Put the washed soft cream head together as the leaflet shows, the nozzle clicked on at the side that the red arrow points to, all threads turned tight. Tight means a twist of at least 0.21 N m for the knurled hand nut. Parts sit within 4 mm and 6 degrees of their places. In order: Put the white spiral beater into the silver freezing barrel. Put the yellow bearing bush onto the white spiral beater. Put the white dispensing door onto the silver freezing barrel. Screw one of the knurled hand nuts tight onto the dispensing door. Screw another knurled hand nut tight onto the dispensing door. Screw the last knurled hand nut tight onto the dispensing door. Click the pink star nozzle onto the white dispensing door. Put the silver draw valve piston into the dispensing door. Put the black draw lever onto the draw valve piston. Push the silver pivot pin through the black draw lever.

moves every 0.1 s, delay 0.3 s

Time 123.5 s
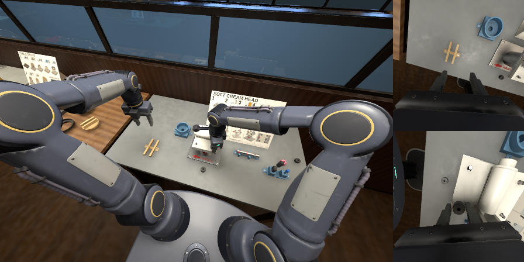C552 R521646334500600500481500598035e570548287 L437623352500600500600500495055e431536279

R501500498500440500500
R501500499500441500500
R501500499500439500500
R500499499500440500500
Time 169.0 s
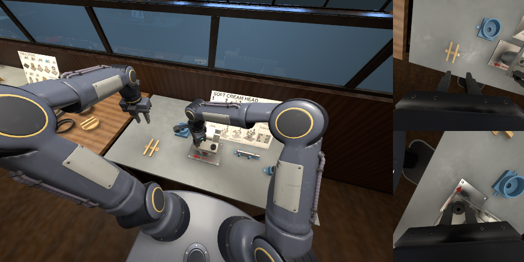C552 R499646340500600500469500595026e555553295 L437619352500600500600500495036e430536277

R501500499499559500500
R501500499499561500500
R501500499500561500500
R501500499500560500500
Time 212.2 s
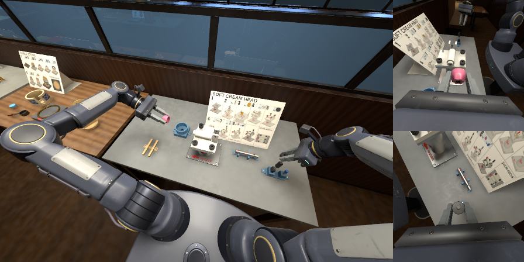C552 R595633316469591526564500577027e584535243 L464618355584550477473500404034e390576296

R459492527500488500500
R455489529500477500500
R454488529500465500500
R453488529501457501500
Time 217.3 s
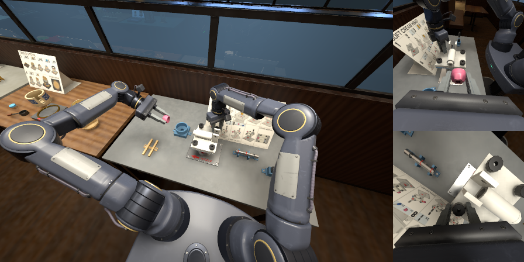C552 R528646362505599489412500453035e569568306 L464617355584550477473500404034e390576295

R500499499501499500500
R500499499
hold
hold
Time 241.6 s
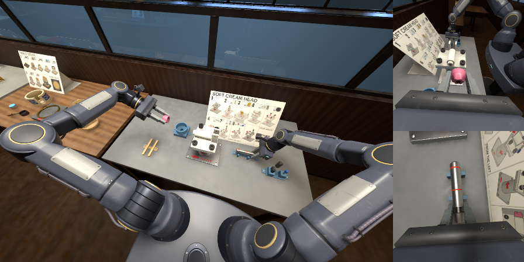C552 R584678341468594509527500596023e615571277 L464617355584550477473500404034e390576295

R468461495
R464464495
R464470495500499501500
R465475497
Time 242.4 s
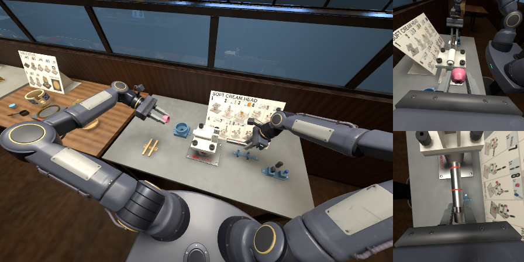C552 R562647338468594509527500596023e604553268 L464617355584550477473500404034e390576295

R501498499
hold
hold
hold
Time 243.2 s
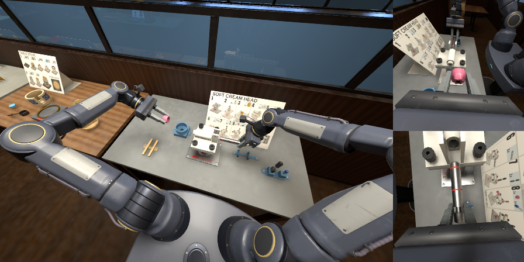C552 R554646339467594509527500596023e601552271 L464617355584550477473500404034e390576295

R483498504
R487498503
R492498501
hold
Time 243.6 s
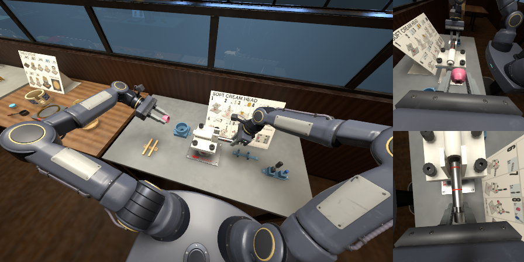C552 R545646342467594509527500596023e598553276 L464617355584550477473500404034e390576295

hold
R501498499500500501500
hold
R500498499
R494498500
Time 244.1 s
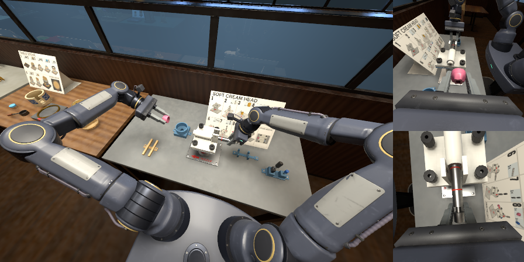C552 R542646343467594509527500596023e596553278 L464617355584550477473500404034e390576295

R487498502
R483498504
R483498504
R484498504
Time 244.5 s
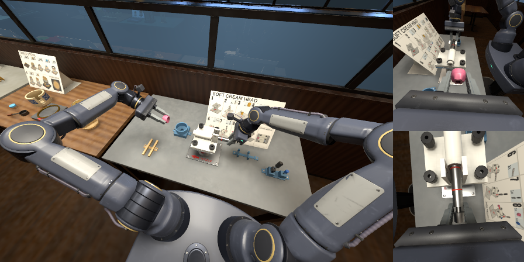C552 R541646343467594509527500596023e596553278 L464617355584550477473500404034e390576295

R485499504500500500510
R491499502
hold
hold
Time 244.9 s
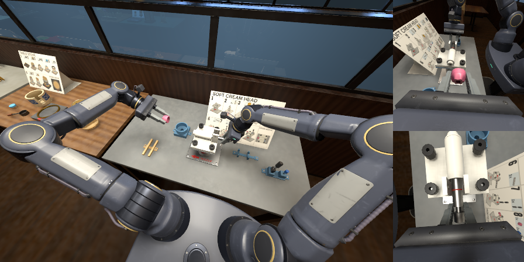C552 R534646345467594509527500596023e592554282 L464617355584550477473500404034e390576295

R503500498501500501500
R513500495
R524500492
R529499490
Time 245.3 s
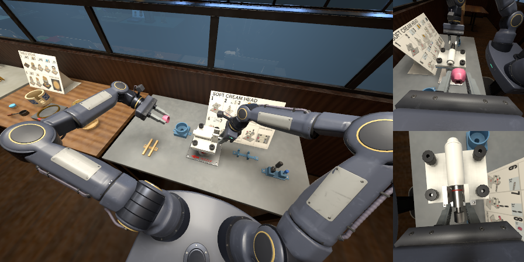C552 R531646346467594509527500596033e591554284 L464617355584550477473500404034e390576295

R526499491
R517499494
R506500497
hold
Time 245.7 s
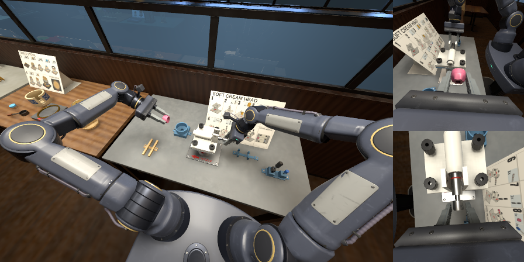C552 R539646344466594510527500596033e595553279 L464617355584550477473500404034e390576295

R500500499500500500475
hold
hold
hold
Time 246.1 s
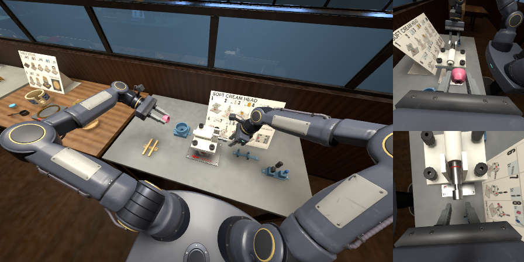C552 R543646342466594510527500596033e597553277 L464617355584550477473500404034e390576295

hold
hold
R499499499
R493499501
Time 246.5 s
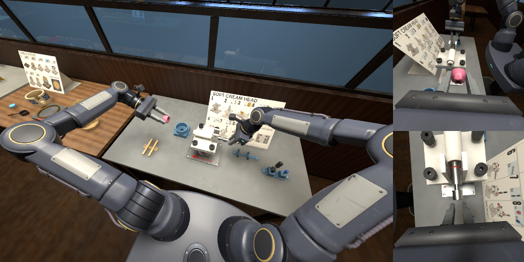C552 R543646342466594510527500596010e597553277 L464617355584550477473500404034e390576295

R486499503
R482499505
R480499505500500500500
R484499504
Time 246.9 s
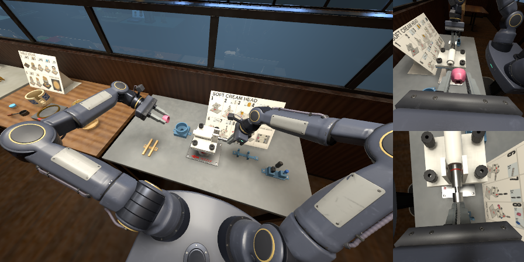C552 R540646343467594510527500596007e596553279 L464617355584550477473500404034e390576295

R489500502
R494500500
R498499499
hold
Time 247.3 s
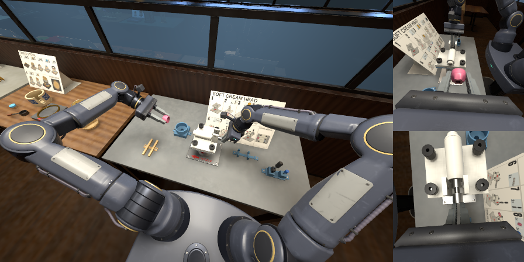C552 R534646345467594509527500596007e593553282 L464617355584550477473500404034e390576295

hold
R515499495500506499539
R533498489499514498500
R550498482498525496500
R556497479496533494500
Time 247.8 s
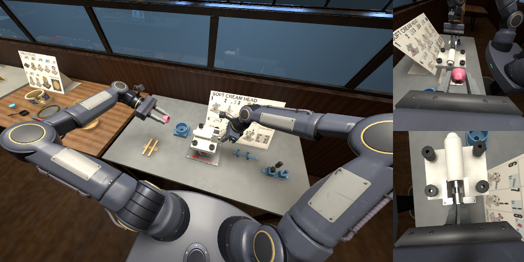C552 R533646345467594509527500596007e592553283 L464617355584550477473500404034e390576295

R559497477495537493500
R560497475494539493500
R558497474493538495500
R559497473492539496500
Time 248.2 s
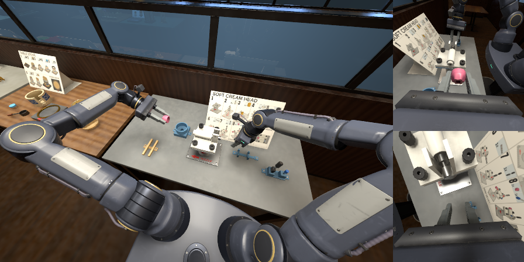C552 R551645340477596516556500583039e593547271 L464617355584550477473500404034e390576295

R559498473491539497500
R557499473491538497500
R554501473491536498500
R548504475492533500500
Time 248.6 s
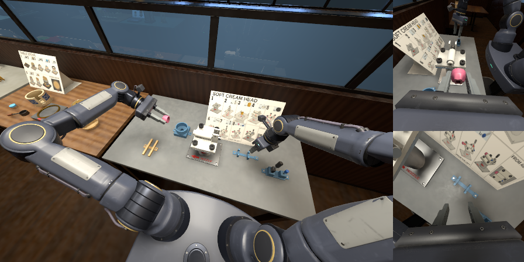C552 R579644328495599514595501532046e591540256 L464617355584550477473500404034e390576296

R535508481494525501500
R521511489496515500500
R509509495498507500500
hold
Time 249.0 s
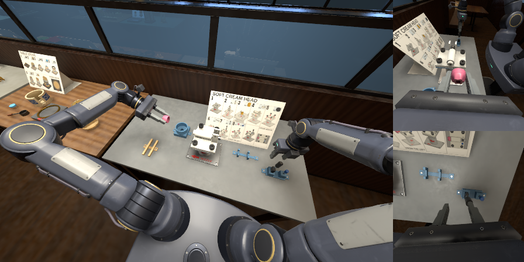C552 R599645319500600504599500486046e592540254 L464617355584550477473500404034e390576296

hold
hold
hold
R499513500
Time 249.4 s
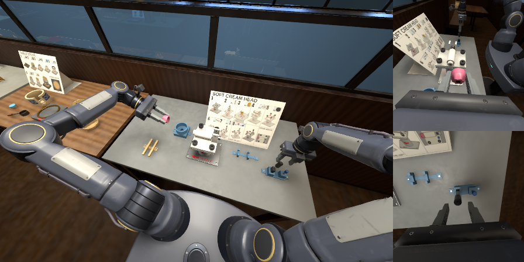C552 R605648316500600500596500472046e593541256 L464617355584550477473500404034e390576295

R499527501
R500532500
R500526499500499500464
R500514498
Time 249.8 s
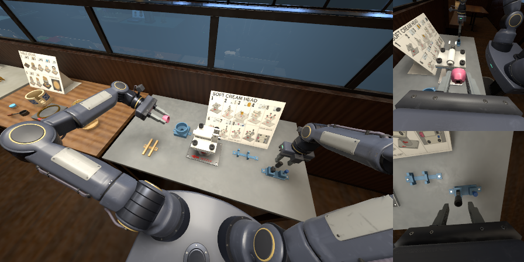C552 R604652317500600500596500472046e593542257 L464617355584550477473500404034e390576296

hold
hold
hold
hold
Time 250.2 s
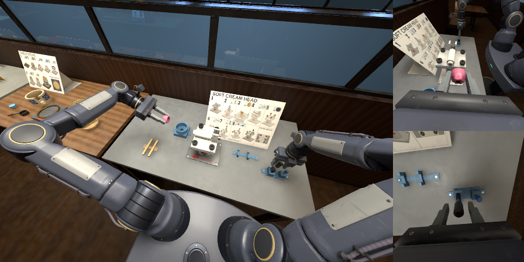C552 R604661317500600500596500473043e596545264 L464617355584550477473500404034e390576295

R500497499
R500483499
R500468500
R499460500
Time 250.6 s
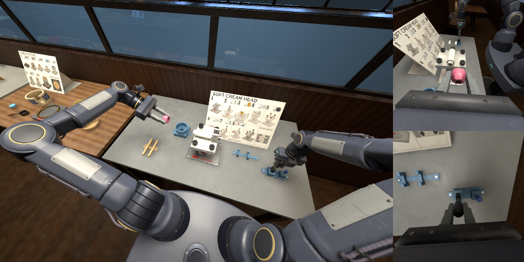C552 R604661317500600500596500473021e596545264 L464617355584550477473500404034e390576295

R495461501
R483461506
R470460512
R461462515
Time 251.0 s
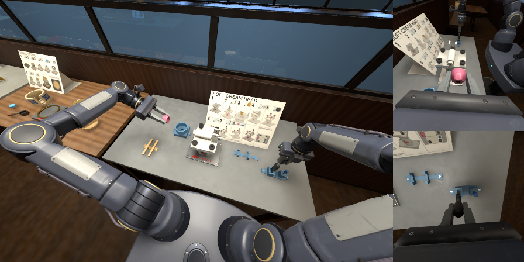C552 R603646317500600500596500473021e592541255 L464617355584550477473500404034e390576296

R456464517
R454467517
R452468518
R453470518
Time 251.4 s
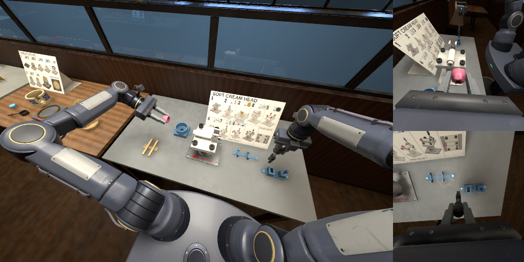C552 R590632322500600500596500473021e588538252 L464617355584550477473500404034e390576296

R452471519
R451472519e491502521
R450474519
R450475519
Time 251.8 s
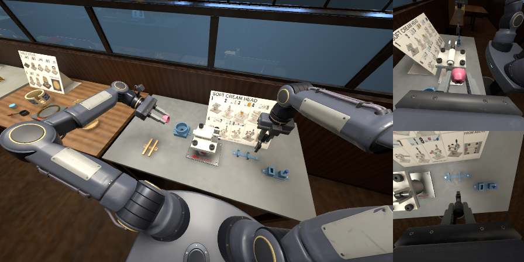C552 R570618330500600500596500473021e584537255 L464617355584550477473500404034e390576295

R449475519
R449477519
R449479519
R455486517
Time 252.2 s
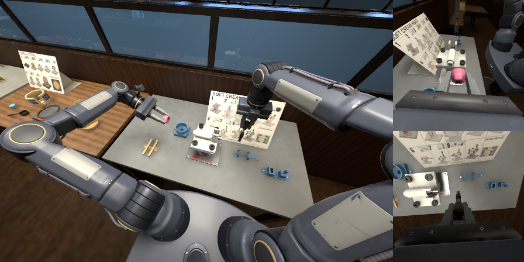C552 R549608338500600500596500473021e579538265 L464618355584550477473500404034e390576295

R465495513
R481508507
R494517502
R500514499
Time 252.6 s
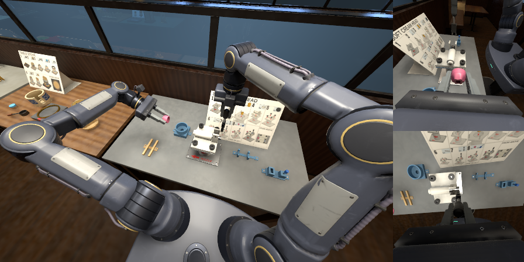C552 R528600346500600499596500473021e568541277 L464618355584550477473500404034e390576295

hold
hold
R501499499
hold
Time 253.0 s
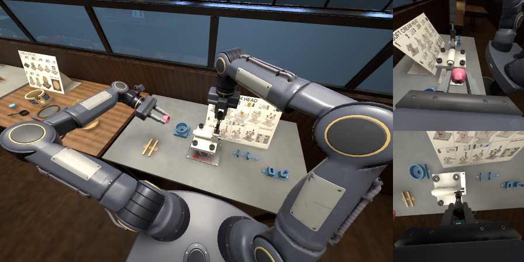C552 R525606348500600500596500473021e565543280 L464618355584550477473500404034e390576295

hold
hold
R502499498
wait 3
R500503499
R500507498
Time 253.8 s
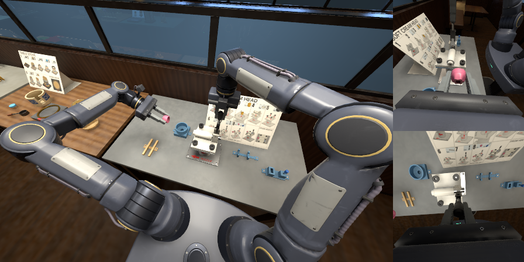C552 R525605348500600500596500473021e565542280 L464618355584550477473500404034e390576295

R500509498
R501507499
R501506499
hold
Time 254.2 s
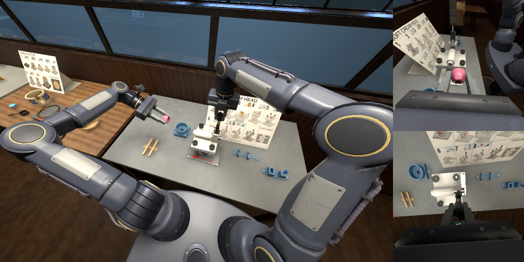C552 R525608347500600500596500473021e565543280 L464618355584550477473500404034e390576295

hold
R501504499
R501502499
R501501500
R501501501
hold
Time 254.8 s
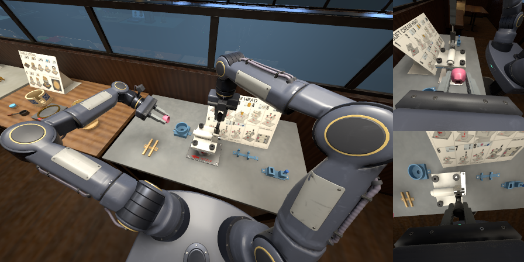C552 R525608348500600500596500473021e565543281 L464618355584550477473500404034e390576296

R501500500
R501499498501500500500
R500499497
R500499496
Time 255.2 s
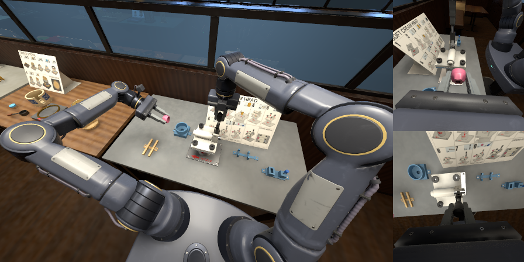C552 R525608348500600499596500473021e565543281 L464618355584550477473500404034e390576295

R500499495
R500500496
hold
R500500498
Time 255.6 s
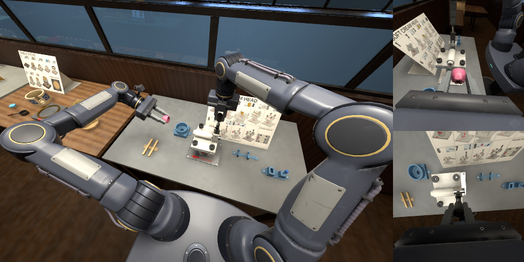C552 R525608347500600501596500473021e565542280 L464618355584550477473500404034e390576295

R501500500
R501502500
R501503500
hold
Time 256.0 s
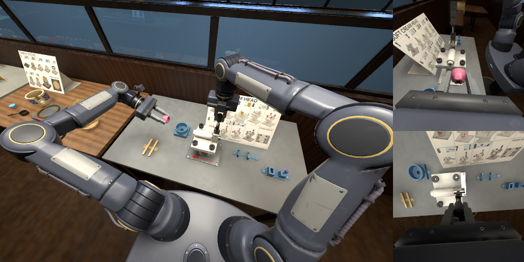C552 R525608347500600501596500473021e565542279 L464618355584550477473500404034e390576295

hold
hold
R502511498
R502522498
R501524499
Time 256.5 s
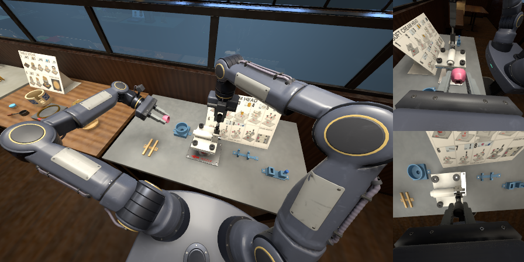C552 R525609348500600500596500473021e565543280 L464618355584550477473500404034e390576295

R500517499
R500508499
R501506499
hold
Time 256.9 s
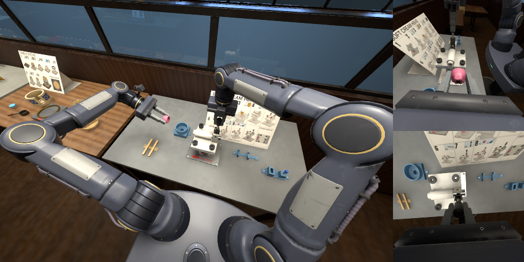C552 R525617347500600500596500473021e566543282 L464618355584550477473500404034e390576295

hold
R501504499
R501502499
R502501498
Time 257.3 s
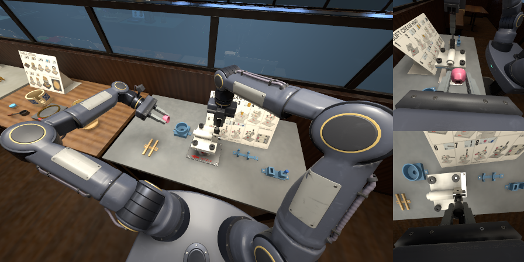C552 R525617348500600500596500473021e566544282 L464618355584550477473500404034e390576296

hold
R503501498
R503502498
R502502498
R500502499
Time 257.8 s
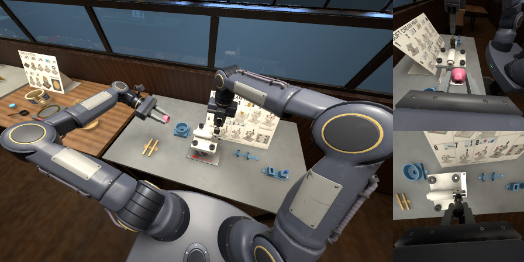C552 R525617348499600500596501473021e566543282 L464618355584550477473500404034e390576296

R498502499
R498502500
R498502500
R498502499
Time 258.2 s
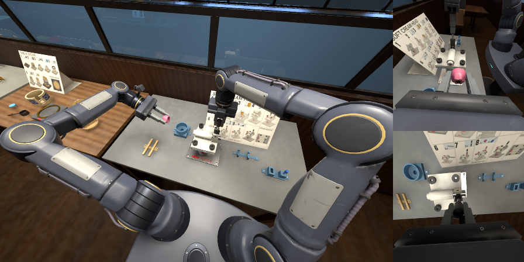C552 R525617348500600500596500473021e566544282 L464618355584550477473500404034e390576296

R500502499
R501503498
R502504498
R501505498
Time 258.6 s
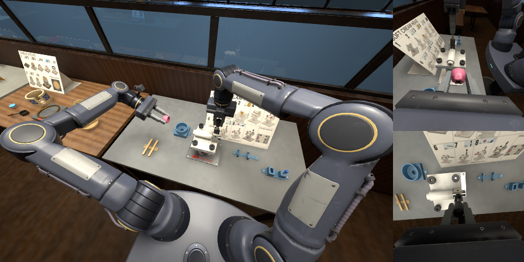C552 R525617348501600500596499473021e565544282 L464618355584550477473500404034e390576296

R501506499
hold
hold
R501504499
